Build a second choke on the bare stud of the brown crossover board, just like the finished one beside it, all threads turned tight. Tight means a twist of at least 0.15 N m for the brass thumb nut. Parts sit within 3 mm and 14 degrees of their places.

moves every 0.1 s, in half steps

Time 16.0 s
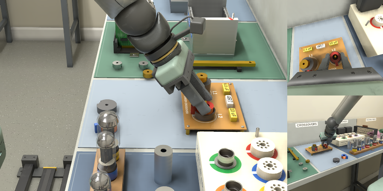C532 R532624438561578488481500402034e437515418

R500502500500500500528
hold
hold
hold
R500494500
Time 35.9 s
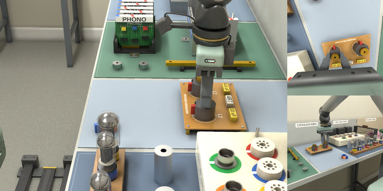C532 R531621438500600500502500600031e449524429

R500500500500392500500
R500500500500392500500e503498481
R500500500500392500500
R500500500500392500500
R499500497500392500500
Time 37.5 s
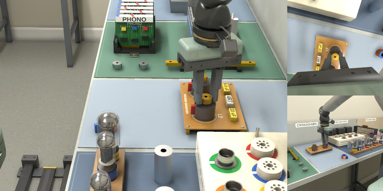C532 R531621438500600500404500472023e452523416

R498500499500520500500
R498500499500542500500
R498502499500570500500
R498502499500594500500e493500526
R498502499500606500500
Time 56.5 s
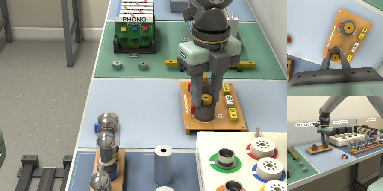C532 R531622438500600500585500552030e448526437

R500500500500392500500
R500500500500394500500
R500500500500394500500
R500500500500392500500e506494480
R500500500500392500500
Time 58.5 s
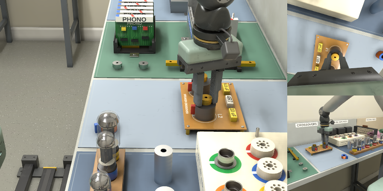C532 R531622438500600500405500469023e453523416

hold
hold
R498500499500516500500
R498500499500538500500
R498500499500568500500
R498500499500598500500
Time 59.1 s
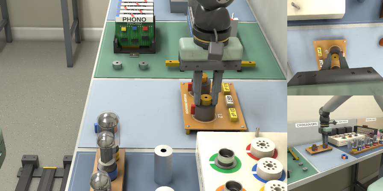C532 R531622438500600500400500506023e452523418

R498500499500612500500
R498500499500616500500
R498500499500618500500
R498500499499618502500
R497500501499618502500e493506533
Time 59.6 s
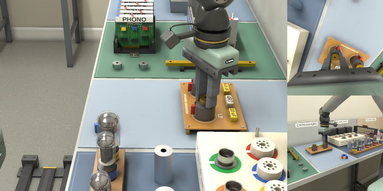C532 R531622438500600500460500592023e451523424

R497502501500618500500
R497502501500618500500
R497502501502618501500
R497502501502616501500
R497502501500616500500e494510536
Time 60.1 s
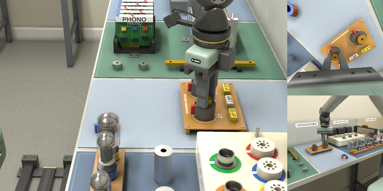C532 R531622438501600500564500577023e449525432

R497502501499618502500
R497502501502618501500
R499502502502618501500
R499502502500618500500
R499502502500610500500
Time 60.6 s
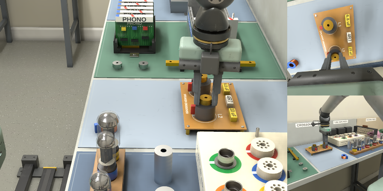C532 R531622438500600500598500478023e447528441

R499502502500598500500e495518537
R499502502500590500500
R499500502500582500500
R497500501500574500500
R497500501500566500500
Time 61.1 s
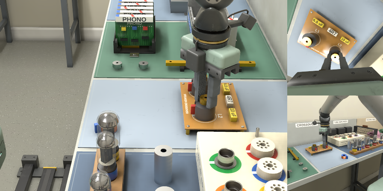C532 R531622438501600500554500416023e446532449

R499500502500560500500
R499502502502556501500
R499502502502548501500
R499500502500542500500
R500500500499536502500
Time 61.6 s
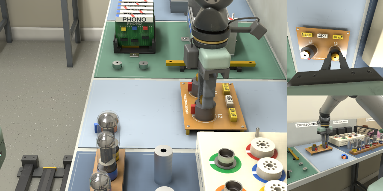C532 R531622438500600500511500401023e446535454

R500500500500532500500
R502500501500522500500
hold
hold
R500500500500500500537
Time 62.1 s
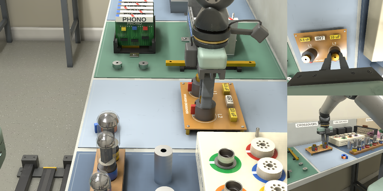C532 R531622438500600500498500400023e446536455

hold
hold
hold
R500498500
R500486500
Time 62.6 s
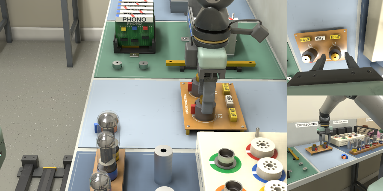C532 R531622438500600500498500400060e446536455

R498468499500500496500
R494448498500500486500e457468496
R486432496499500471500e424450492
R469426492500500460500e384432481
R454430487500500452500e363420455
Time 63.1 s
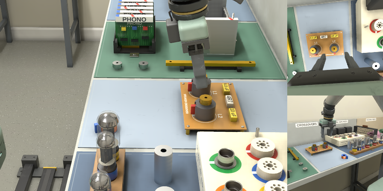C532 R526605437524597500498500400060e430525452

R451444488499500457500e371430442
R454460487499500464500e393454453
R463474491498500473500e416480480
R470480495499500483500e440494497
R482488498498500492500e465500504
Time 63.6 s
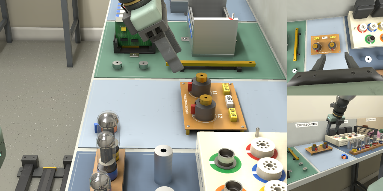C532 R515596434549587499498500400060e403514443

R491496499499500497500e486502503
hold
R502500501
hold
R502502501500494500476
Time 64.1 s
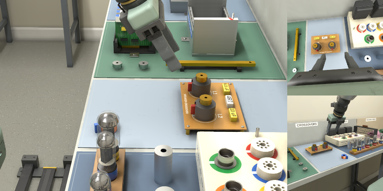C532 R515596434550587499499500400058e401514443

R505504503501486503500e513496491
R511508502498472506500e526494486
R517512506497454508500e544486457
R520512506498442511500e556480434
R518510505498436511500e561486442
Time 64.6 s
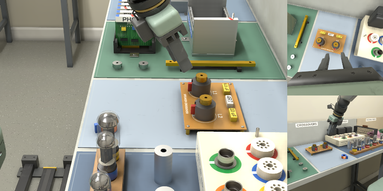C532 R519599435540590516537500407036e410511434

R517508506496434510500
R515510507495432508500
R516512505492430509500
R516510505490430508500
R516512505488428507500
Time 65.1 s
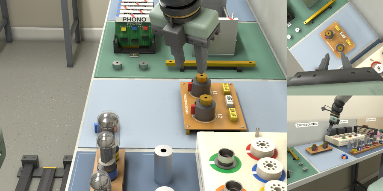C532 R523601437517594528586500449036e427514432

R515512502490424505500
R515514502488422504500
R515514502486420500500
R514516504487418499500
R513518501485416498500
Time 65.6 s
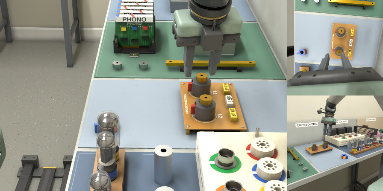C532 R527605438496598520597500523036e442521434

R513522501484412495500
R512524503487410491500
R512526500488408490500e511512509
R510530499490404486500e503506507
R508534503492412486500
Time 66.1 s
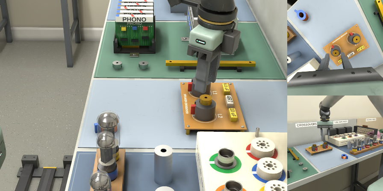C532 R530613438495600503544500590036e447525436

R504536500494426487500
R503536499496450491500
R500538500499478497500
R500530500500496500500
R500516500
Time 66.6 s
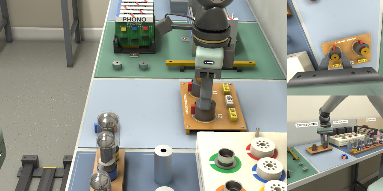C532 R531622438500600500515500599036e448526436

hold
hold
hold
R500498500500500500464
hold
hold
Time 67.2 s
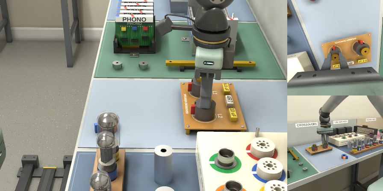C532 R531622438500600500516500599023e448526436

hold
R500500500500510500500
R500500500500530500500
R500500500500552500500
R500500500500574500500
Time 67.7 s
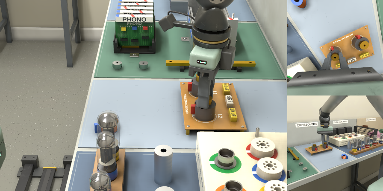C532 R531622438500600500543500590023e448526437

R500500500500578500500
R500500500500568500500e496510526
R500500500500556500500
R500500500500548500500
R501500498500544500500
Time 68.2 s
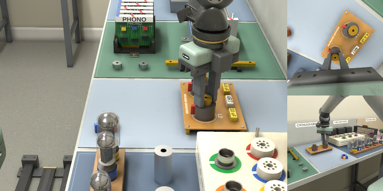C532 R531622438500600500585500553023e447529443

R500500500500540500500
R500500500500536500500
R500500500500534500500
R500500500500530500500
R500500500500526500500
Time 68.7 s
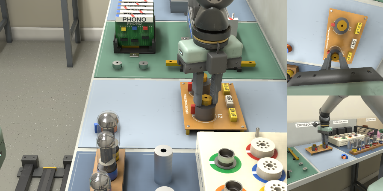C532 R531622438500600500597500523023e447530445

R500502500500522500500
R500502500500518500500
R498500499500514500500
hold
hold
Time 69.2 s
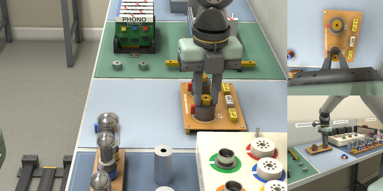C532 R531622438500600500599500511022e447530446

R498500499500516500500
R498500499500534500500
R498500499499552502500e499514523
R498502499499564502500
R499502502500570500500
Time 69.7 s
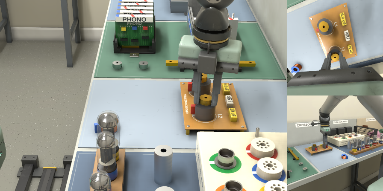C532 R531622438500600500595500469023e446533450

R499502502500572500500
R498500499500572500500
R499500502500570500500
R499500502500566500500e500520526
R499500502500560500500
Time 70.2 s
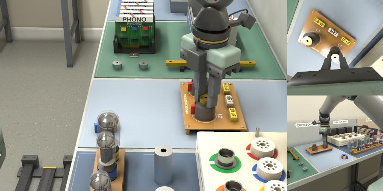C532 R531622438500600500557500418023e446537456

R498502499500554500500
R499502502500550500500
R499502502500546500500
R499500502500542500500
R500500500502534501500
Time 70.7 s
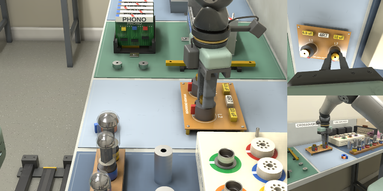C532 R531622438500600500517500401023e446540460

R502500501500530500500
R500500500500528500500
R499500502500522500500
R499500502500512500500
hold
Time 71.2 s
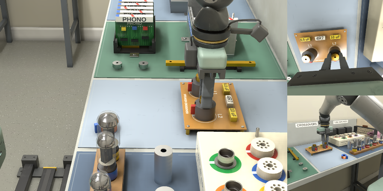C532 R531622438500600500499500400023e446542462

hold
R500500500500500500510
R500500500500500500508
hold
hold
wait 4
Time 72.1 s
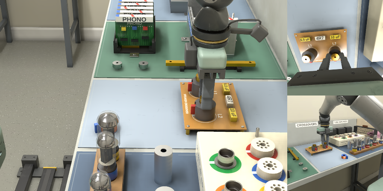C532 R531622438500600500499500400031e446542462

R500498500500484500500
R500494500500464500500e500494493
R500490500500444500500
R500486500500430500500
R500484500500424500500
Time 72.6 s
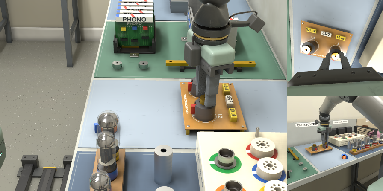C532 R531620438500600500537500407031e445539459

R500486500500428500500
R500492500500454500500
hold
hold
hold
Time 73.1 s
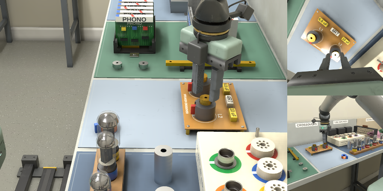C532 R531618438500600500567500426031e445535455

R500500500500500500486
hold
hold
R500502500
R500508500
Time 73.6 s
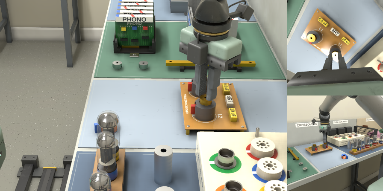C532 R531618438500600500567500426017e445535455

R500514500
R500514500500504500500
R500520500499516502500
R500524500499530502500
R500526500500536500500
